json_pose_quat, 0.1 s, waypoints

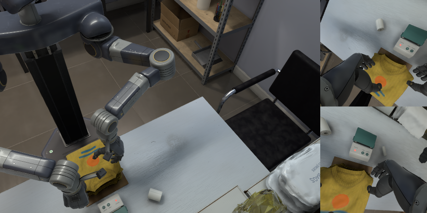R 510 -76 114, -56 18 -81, 77 -25 -59, 36, tips 15 21 124, 21 72 125, 4 72 125, -13 73 122, -28 75 109. L 451 40 148, -21 -53 -82, -31 -76 57, 62, tips 15 -8 124, 21 -85 125, 4 -85 125, -13 -86 121, -27 -88 109. Base. Camera 888 -49 1070, -48 36 -80, 53 85 7
{"right": {"position": [0.510, -0.076, 0.114], "rotation": [0.253, -0.769, -0.558, 0.183], "gripper": 0.036, "thumb": [0.015, 0.021, 0.124], "index": [0.021, 0.072, 0.125], "middle": [0.004, 0.072, 0.125], "ring": [-0.013, 0.073, 0.122], "little": [-0.028, 0.075, 0.109]}, "left": {"position": [0.451, 0.040, 0.148], "rotation": [0.296, 0.936, -0.184, -0.055], "gripper": 0.062, "thumb": [0.015, -0.008, 0.124], "index": [0.021, -0.085, 0.125], "middle": [0.004, -0.085, 0.125], "ring": [-0.013, -0.086, 0.121], "little": [-0.027, -0.088, 0.109]}, "base": [0.000, 0.000, 0.000]}

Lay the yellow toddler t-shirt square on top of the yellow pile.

{"right": {"position": [0.512, -0.076, 0.113], "rotation": [0.252, -0.772, -0.555, 0.180], "little": [-0.028, 0.076, 0.109]}, "left": {"position": [0.451, 0.041, 0.147], "rotation": [0.296, 0.937, -0.178, -0.058], "gripper": 0.061, "ring": [-0.013, -0.084, 0.122]}}
